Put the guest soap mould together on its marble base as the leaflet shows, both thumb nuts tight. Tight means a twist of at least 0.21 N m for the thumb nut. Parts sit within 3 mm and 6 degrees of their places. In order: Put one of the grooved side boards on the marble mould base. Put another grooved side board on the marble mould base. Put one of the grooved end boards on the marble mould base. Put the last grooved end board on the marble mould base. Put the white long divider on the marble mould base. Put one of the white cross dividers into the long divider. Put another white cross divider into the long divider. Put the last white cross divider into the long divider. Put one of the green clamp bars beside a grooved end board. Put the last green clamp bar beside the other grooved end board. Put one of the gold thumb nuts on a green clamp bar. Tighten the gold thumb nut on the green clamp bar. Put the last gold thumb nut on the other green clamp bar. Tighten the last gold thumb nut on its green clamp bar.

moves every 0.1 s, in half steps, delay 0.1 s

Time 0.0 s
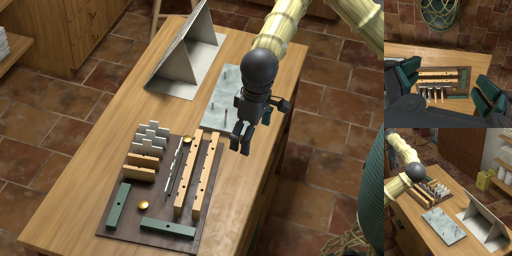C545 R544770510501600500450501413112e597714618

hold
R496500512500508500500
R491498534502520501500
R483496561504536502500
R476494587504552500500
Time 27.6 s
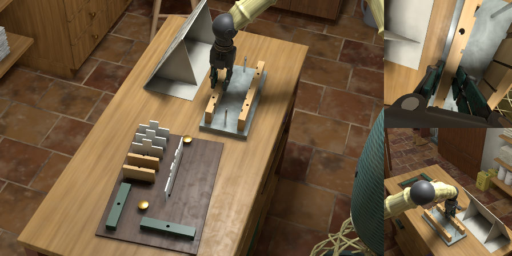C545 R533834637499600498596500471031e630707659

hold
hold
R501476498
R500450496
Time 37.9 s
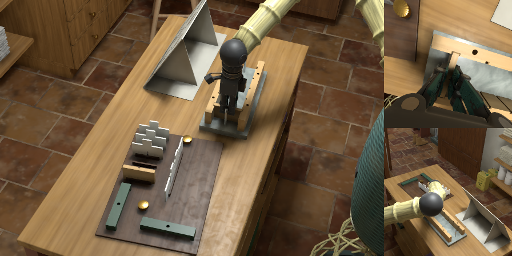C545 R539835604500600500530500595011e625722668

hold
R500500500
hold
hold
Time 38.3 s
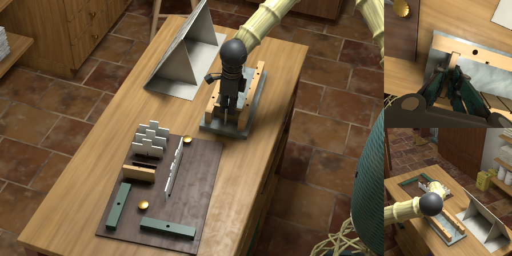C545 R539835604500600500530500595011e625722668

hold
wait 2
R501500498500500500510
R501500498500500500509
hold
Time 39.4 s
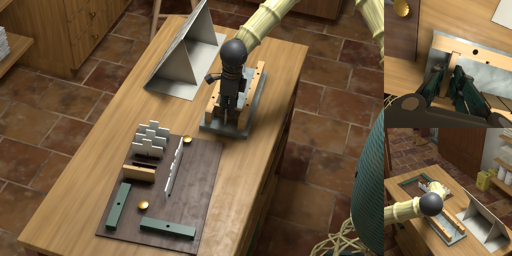C545 R539834604500600500530500595021e626722668

R490424490
R477414476500500500506
R448430454500498500500
R423460432
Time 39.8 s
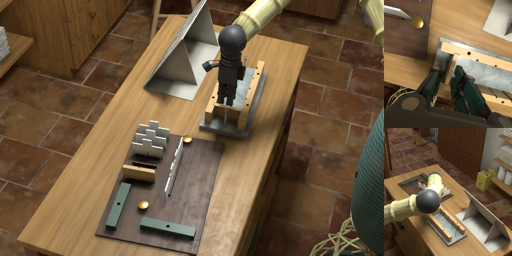C545 R535818601499600500530500595027e628717666

R409482420501498498500
R407492416500496500500
R408494419
R409498420499496502500
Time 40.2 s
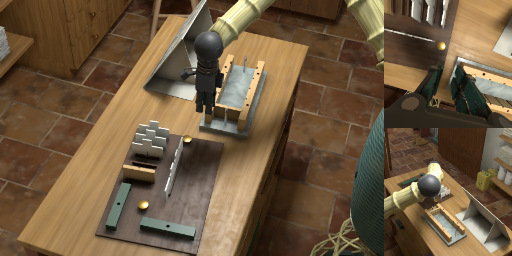C545 R514814582500600500528500596027e605713648

R408500419
R408502417499498502500
R408502419499496502500
R408504419
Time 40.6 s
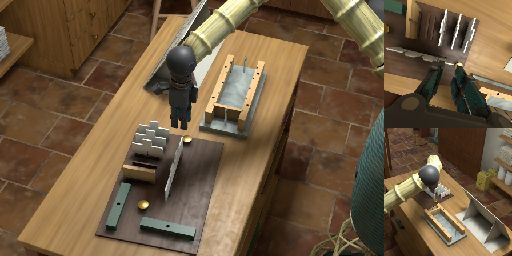C545 R497814566501600500526500597027e591715636

R408508419501498503500
R409514420501496503500
R413524421
R420536430
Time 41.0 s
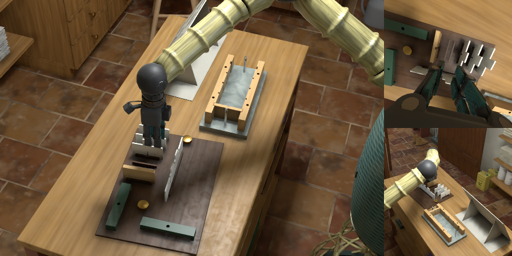C545 R475817546501600500523500597027e570724613

R442550451499498502500
R470560475
R490554493
R497538501
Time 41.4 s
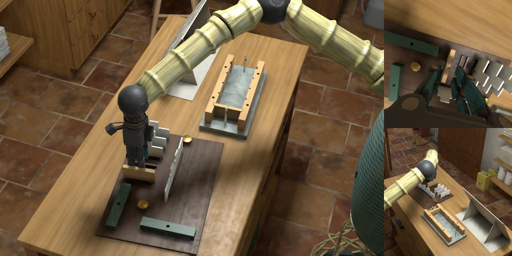C545 R468827539501600500522500598027e562732605

R500518500
R500506500
hold
hold
hold
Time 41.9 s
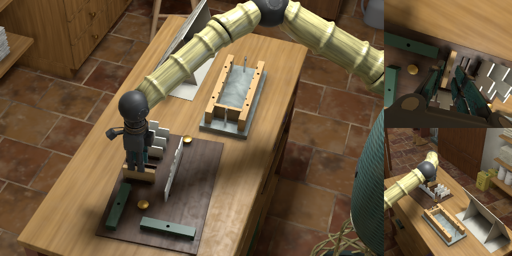C545 R467830539500600500522500598027e561734605

R500512500
R502524501
R503532499
R500530500
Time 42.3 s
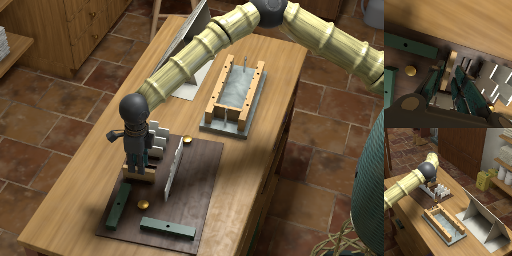C545 R467834539500600500522500598027e561735605

R501526498
R500520500
hold
R501502498
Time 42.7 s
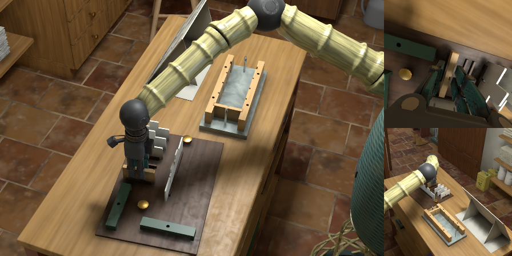C545 R467839539500600500522500598027e560738605

hold
hold
R500500500500500500474
hold
hold
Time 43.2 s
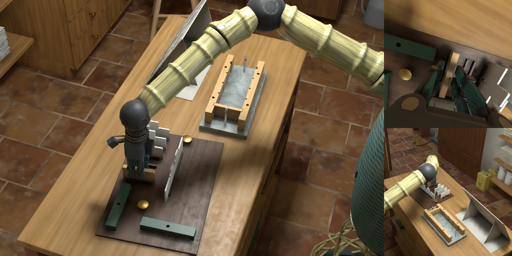C545 R468839539500600500522500598023e560738605

hold
hold
hold
R500476500
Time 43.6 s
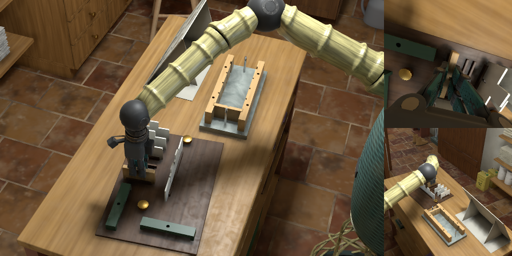C545 R468839539500600500522500598011e560738605

R500448500
R500414500
R504394505500496500500
R516396520500484500500
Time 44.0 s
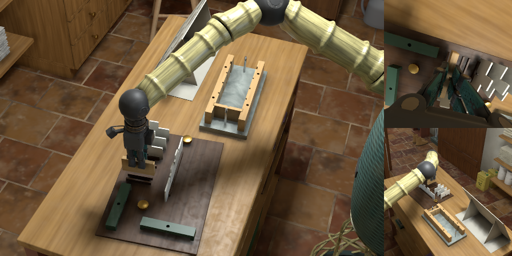C545 R468826539500600500522500598011e562734605

R534412543501470498500
R551444566501452498500
R562470583501440498500
R569488591501434498500
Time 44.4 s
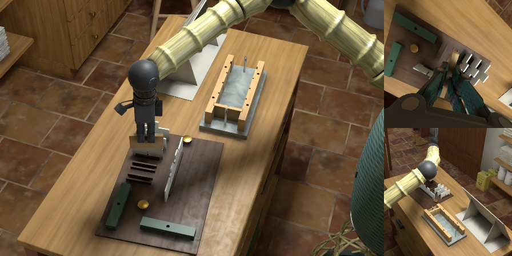C545 R476810550499600500494500600011e570725615

R569492591501432498500
R572498591501432498500
R570500590501434498500
R571502592501432498500
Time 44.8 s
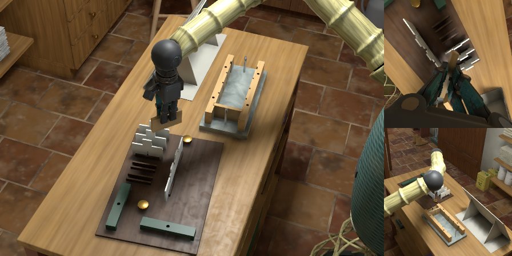C545 R490808570499600500447499585011e584725637

R569502591501432498500
R569502591501432498500
R570502590502434496500
R570502590502434496500
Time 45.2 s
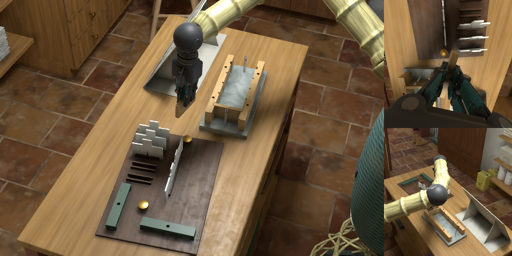C545 R505808590499600500412499548011e600730657

R570502590501432498500
R569500591501432498500
R571500592501434498500
R569502591503434499500
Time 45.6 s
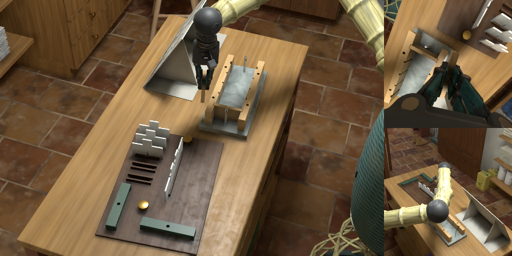C545 R519808610499600500400499500011e619737673

R570502590503434499500
R570502590501432498500
R570502590502432496500
R570506590502432496500
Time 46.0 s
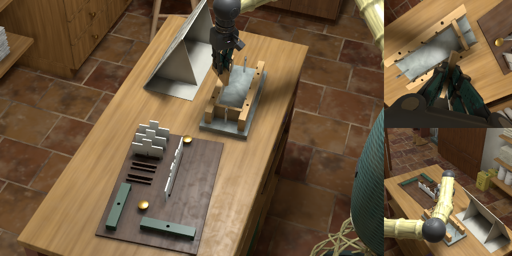C545 R534808629499600500412499452011e639745684

R570508590503434499500
R570514590503434499500
R566520585501438498500
R554528572501446498500
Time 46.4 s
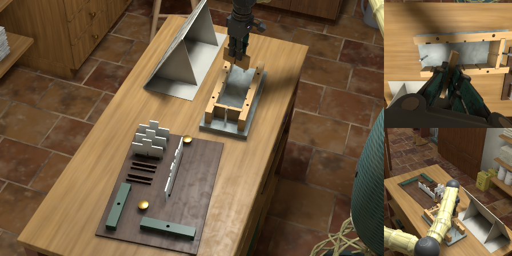C545 R549810649499600500445499416011e660754691

R543534555501458498500
R526536532503474499500
R510530515503488499500
R503516504
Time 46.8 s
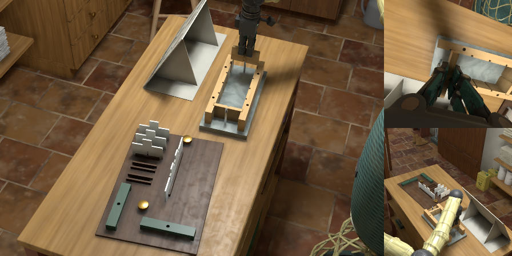C545 R556817660499600500469500405011e672762694

hold
hold
hold
R499500497
R497504496
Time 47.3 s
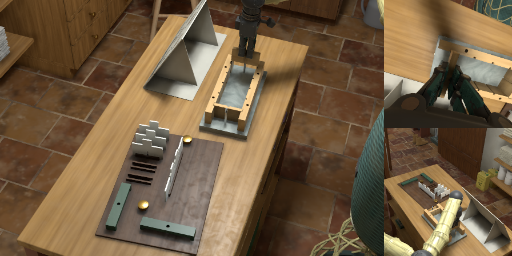C545 R556818660499600500470500405011e673763694

R496506495
R496508495500498500500
R499510497e499510502
R500510500
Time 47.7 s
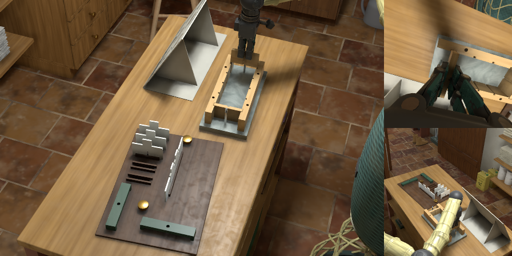C545 R556820659500600500470500405011e672763694

R500510500
R499510497
R499510497
R499510497
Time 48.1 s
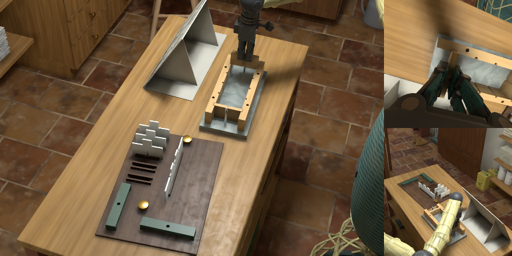C545 R556822659499600500471500404011e672764694

R501510498
R501510498
R500510500
R500510500
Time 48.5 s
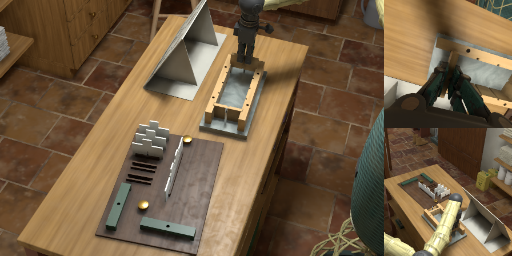C545 R556825659499600500471500404011e672765694

R501510498
R501510498
R499510497
R498510499
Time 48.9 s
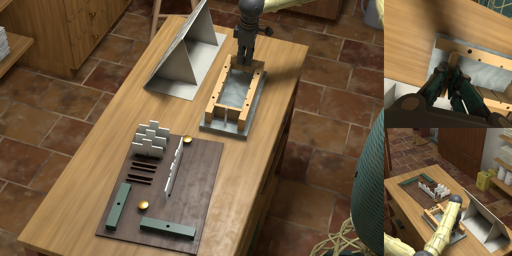C545 R556828659500600500471500404011e672766694

R500510500
R501510498
R501510498
R499510497
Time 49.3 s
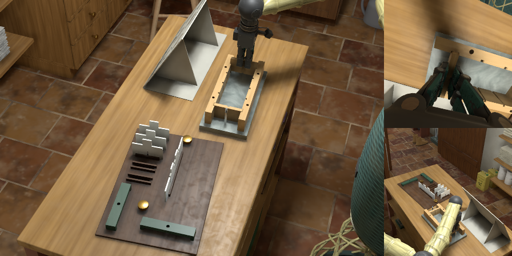C545 R556830659499600500471500404011e671766694

R499510497
R500510500
R500510500
R501510498
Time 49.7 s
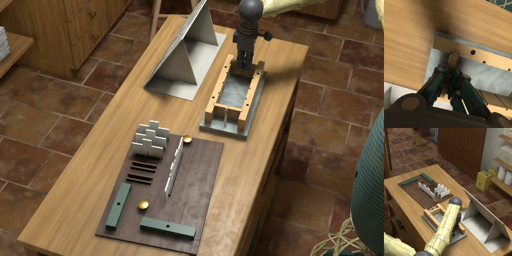C545 R556833659500600500471500404011e671767694

R499510497
R500510500
R500510500
R500512500
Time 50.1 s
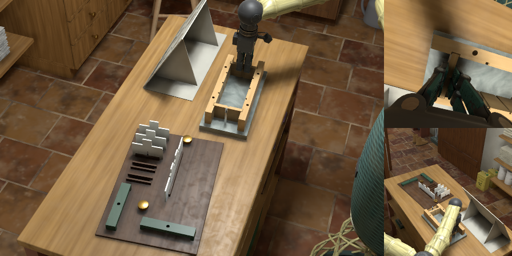C545 R555834659500600500470500404011e671767694

hold
R500500500500500500500
hold
hold
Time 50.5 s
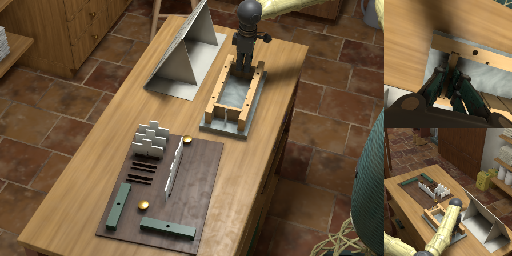C545 R555835659500600500470500404011e671767694

R501500498502500501500
hold
hold
R501500498500500500510
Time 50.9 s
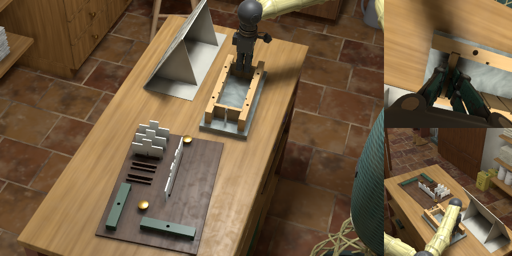C545 R555835659500600500470500404011e671767694

R501500498500500500509
hold
hold
hold
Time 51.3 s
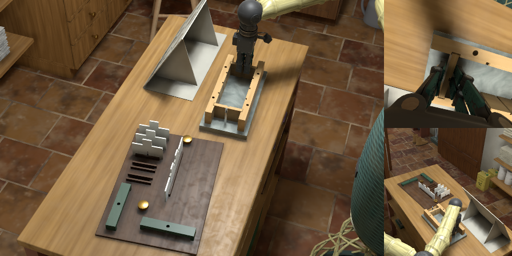C545 R555835659500600500470500404021e671767694

hold
R501476498
R499450497
R493422487501504503500
R485412469500512500497
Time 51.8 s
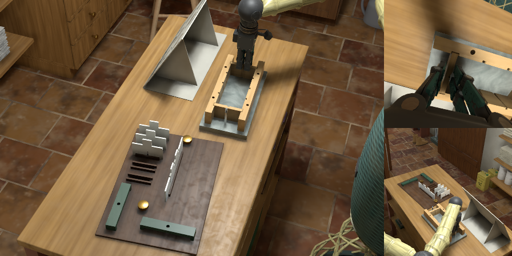C545 R555830659500600500470500404021e671766694

R465430438500524500500
R447460408500534500500
R440482393498538499500
R438490392498540499500e401458477
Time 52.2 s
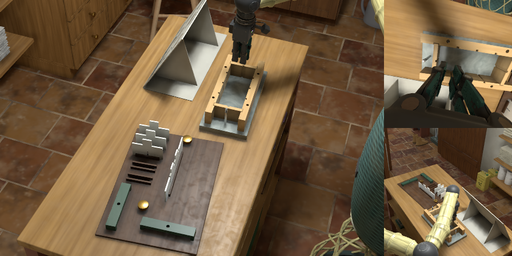C545 R549815647499600501455500411018e661757692

R440494393500540500500e400462471
R440498393500540500500
R439500390497540501500
R439500390497540501500
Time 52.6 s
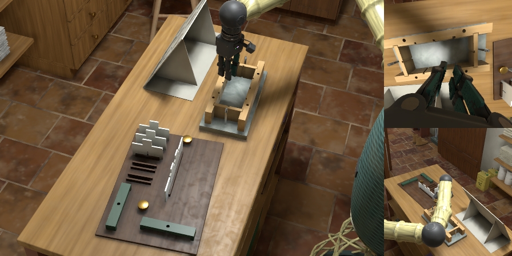C545 R536814624500600501431501428018e640747685

R439500390499542502500
R438500392499542502500
R438500392497540501500e402474438
R440500393497540501500e407480436
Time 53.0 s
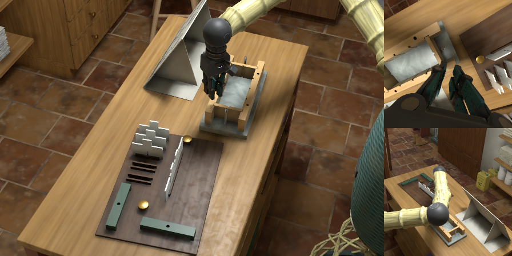C545 R522814597501600501410501456018e612737669

R438500392499540502500
R438500392499540502500
R438504392499540502500
R440508393498540504500
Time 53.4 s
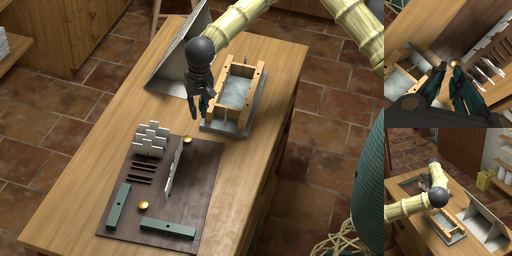C545 R511814577501600501402501481018e598733657

R439516397498540504500
R444524402497538501500
R453534418499530502500
R464540440499522502500
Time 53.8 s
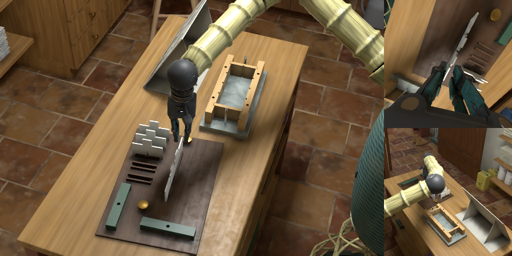C545 R499817554501600500401501510018e581731638

R480538466499514502500
R491532486
R496516498499502502500
hold
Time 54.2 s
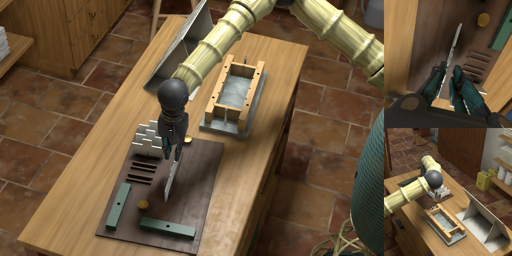C545 R494826545501600501402500521018e573734629

hold
hold
R502516501
R506532501
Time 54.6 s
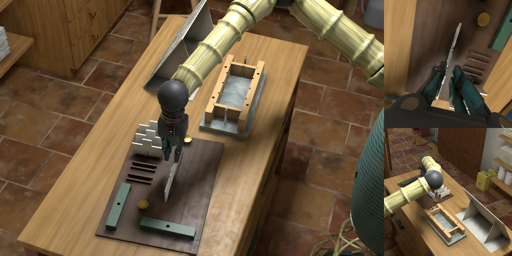C545 R494826545500600500402500522018e573734630

R504542500
R503540499
R501534498
R500526500
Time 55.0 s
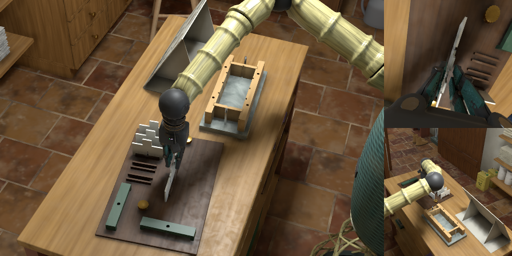C545 R495834545500600500402500522018e572737630

R500514500
hold
hold
hold
R503500499500500500483
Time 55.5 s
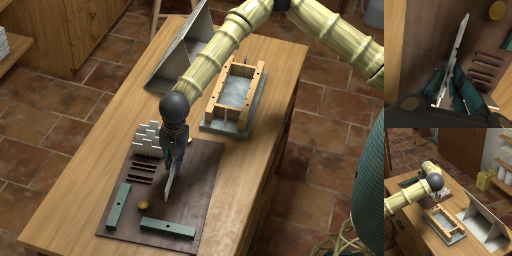C545 R495837546500600500402500522018e571739630

hold
hold
hold
hold
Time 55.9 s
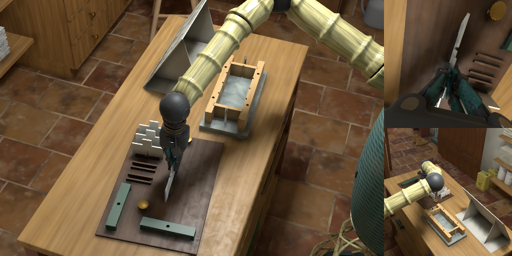C545 R495837546500600500402500522004e571739630

hold
R500474500
R500442500
R501406498
R504386505
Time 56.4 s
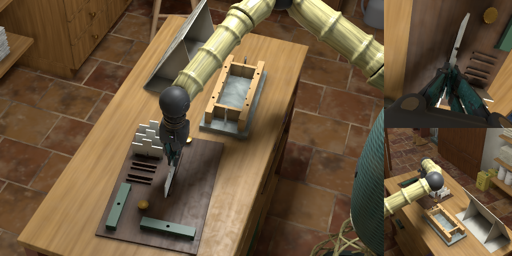C545 R495829546500600500402500522004e573736630

R520390531500502500500
R539408562
R556440589500502500500
R566466606501504498500
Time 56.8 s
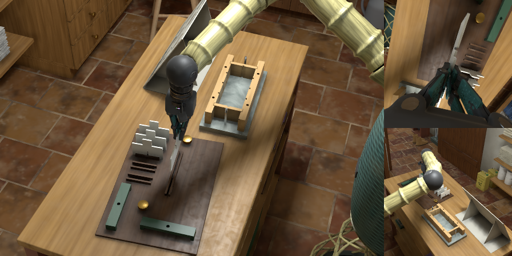C545 R502806557499600500403499523004e587725641

R568484609
R571492613501502498500
R571498613501504498500
R571500613
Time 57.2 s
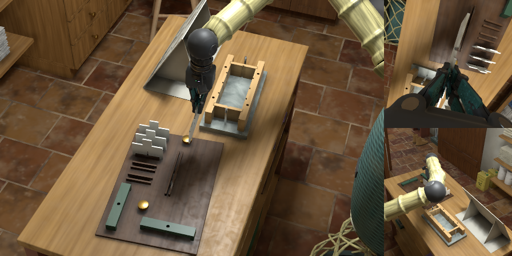C545 R515804579499600500403499525004e602725655

R572502611501502498500
R572502611501504498500
R573504614
R571506613501502498500
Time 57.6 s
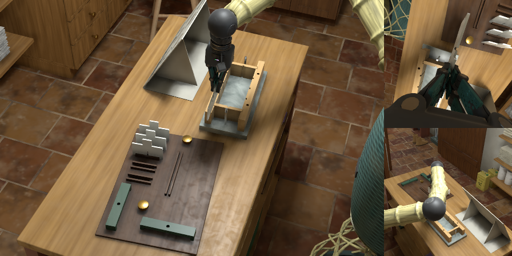C545 R530804603499600500404499527004e624729672

R570514610501504498500e604548556
R567520604e599552549
R552536585e576550536
R537548558
